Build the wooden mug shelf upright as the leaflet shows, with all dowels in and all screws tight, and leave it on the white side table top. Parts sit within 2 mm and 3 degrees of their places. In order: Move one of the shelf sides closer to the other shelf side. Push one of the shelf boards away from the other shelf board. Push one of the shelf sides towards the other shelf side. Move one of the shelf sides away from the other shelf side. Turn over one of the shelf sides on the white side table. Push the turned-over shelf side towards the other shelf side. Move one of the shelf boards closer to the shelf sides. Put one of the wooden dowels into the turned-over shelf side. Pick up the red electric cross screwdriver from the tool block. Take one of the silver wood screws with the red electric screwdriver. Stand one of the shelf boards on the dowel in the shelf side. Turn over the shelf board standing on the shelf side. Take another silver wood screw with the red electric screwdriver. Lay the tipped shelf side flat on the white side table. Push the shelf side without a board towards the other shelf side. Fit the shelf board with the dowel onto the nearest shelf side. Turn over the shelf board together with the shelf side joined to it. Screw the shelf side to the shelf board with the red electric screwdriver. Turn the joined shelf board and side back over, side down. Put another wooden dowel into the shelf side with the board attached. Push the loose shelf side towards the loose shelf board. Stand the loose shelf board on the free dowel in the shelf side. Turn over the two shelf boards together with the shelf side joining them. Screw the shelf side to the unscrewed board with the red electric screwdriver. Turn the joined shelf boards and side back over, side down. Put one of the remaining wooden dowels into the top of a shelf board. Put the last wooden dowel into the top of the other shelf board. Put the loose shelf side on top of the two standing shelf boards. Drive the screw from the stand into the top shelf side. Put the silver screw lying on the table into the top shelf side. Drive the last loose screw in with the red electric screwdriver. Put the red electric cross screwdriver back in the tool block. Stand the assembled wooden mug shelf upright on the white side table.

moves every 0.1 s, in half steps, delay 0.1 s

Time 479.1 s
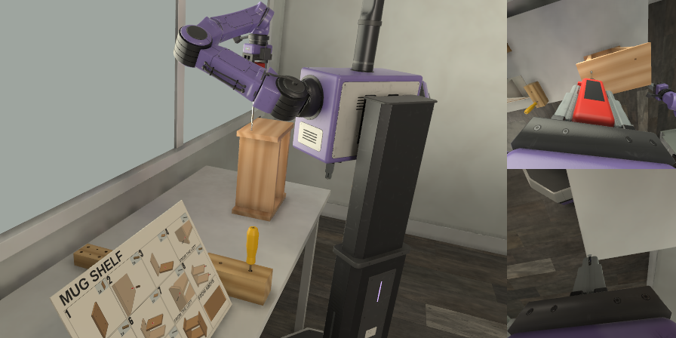C520 R593658675500600501406499535003e667568657 L504554612499600501570500571046e458521545

hold
L497524501
L497524501
L497524501
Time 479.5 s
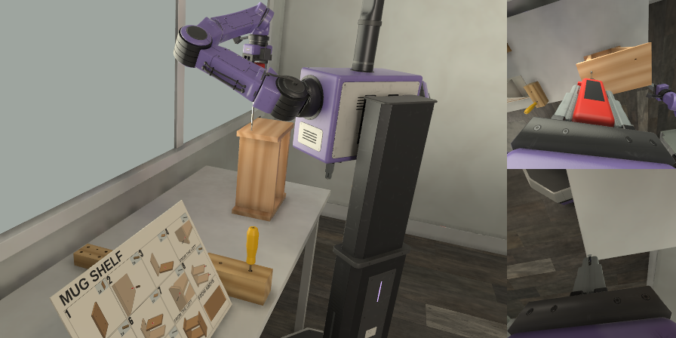C520 R593658675500600501406499535003e667568657 L504554612499600501570500571046e458521546

hold
hold
hold
hold
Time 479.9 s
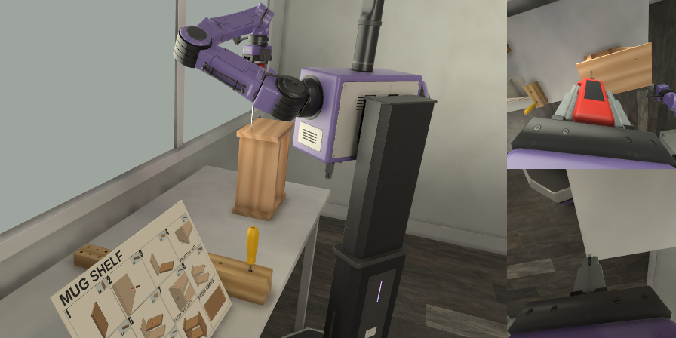C520 R593658675500600501406499535003e667568657 L504554612499600501570500571046e458521545

hold
hold
hold
L499522502
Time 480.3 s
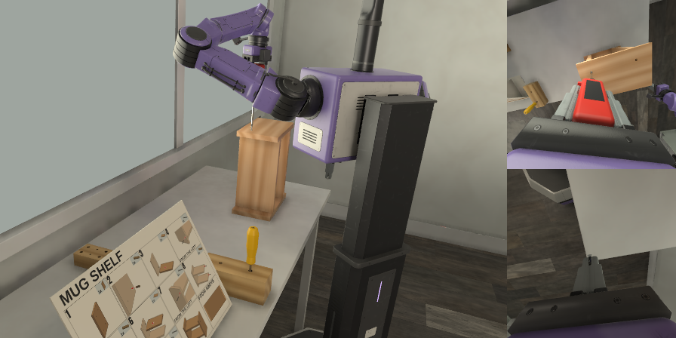C520 R593658675500600501406499535003e667568657 L504555612499600501570500571046e458522545

L499524502
hold
L497524501
L497526501
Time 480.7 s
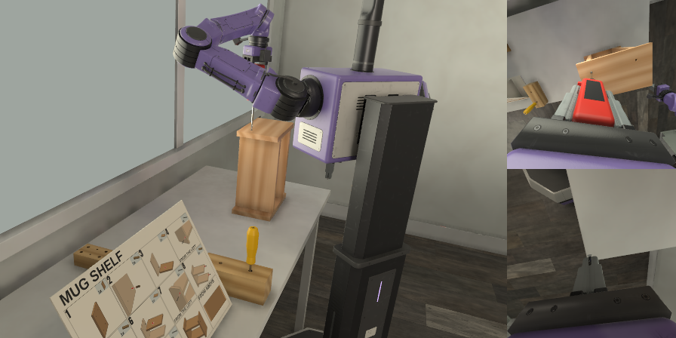C520 R593657675500600501406499535003e667568657 L504555612499600501570500571046e458522546

hold
hold
hold
L497526501
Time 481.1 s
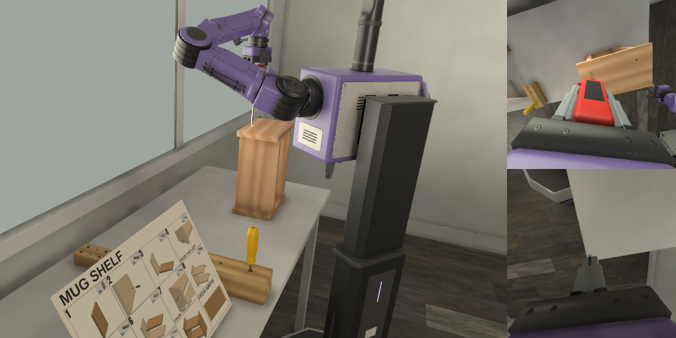C520 R593658675500600501406499535003e667568657 L504555612499600501570500571046e458522545

hold
hold
L497526501
hold
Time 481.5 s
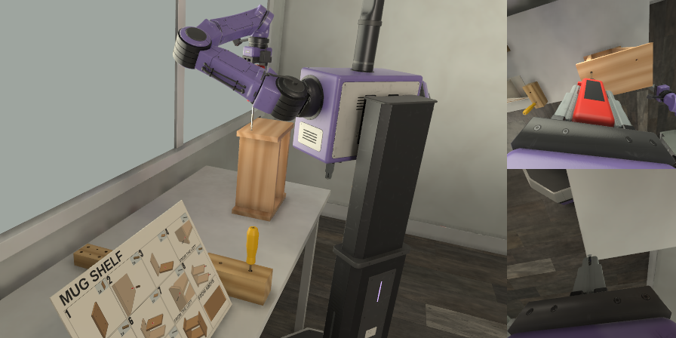C520 R593658675500600501406499535003e667568657 L504556612499600501570500572046e458522545

hold
L496526502
hold
hold
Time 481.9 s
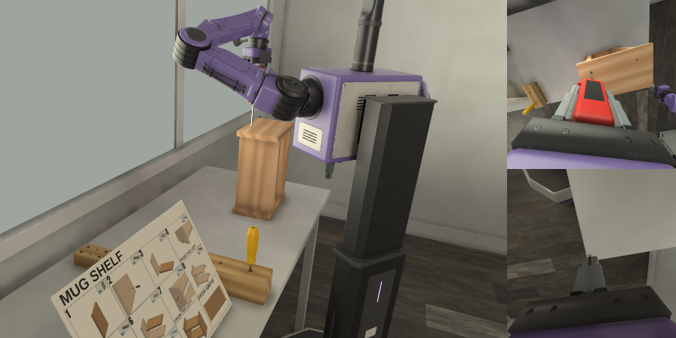C520 R593658675500600501406499535003e667568657 L504556612499600501570500572046e458522545

L499526502
hold
L499526502
hold
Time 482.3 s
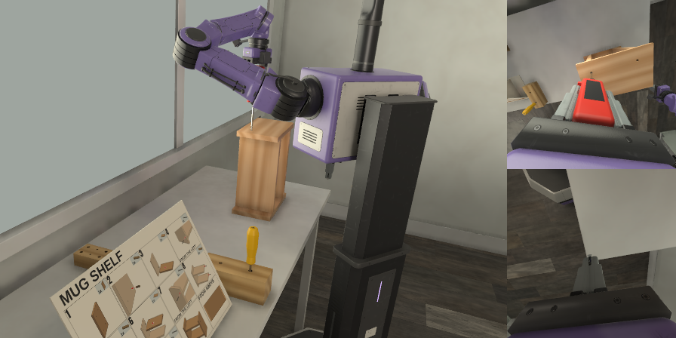C520 R593657675500600501406499535003e667568657 L504556612499600501570500572046e458522545

L497526501
hold
L497526501
hold
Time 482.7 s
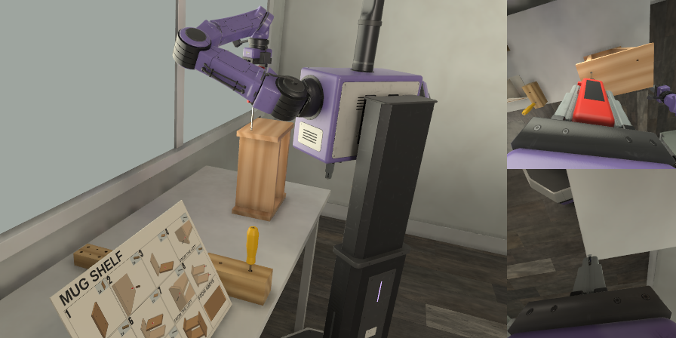C520 R593657675500600501406499535003e667568657 L504557612499600501570500572046e458523545

L496526502
hold
L496526502
hold
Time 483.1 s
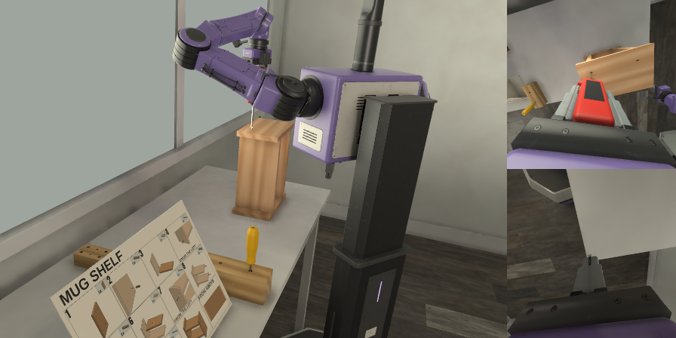C520 R593657675500600501406499535003e667568657 L504557612499600501570500572046e457523545

L497526501
hold
L499526502
hold
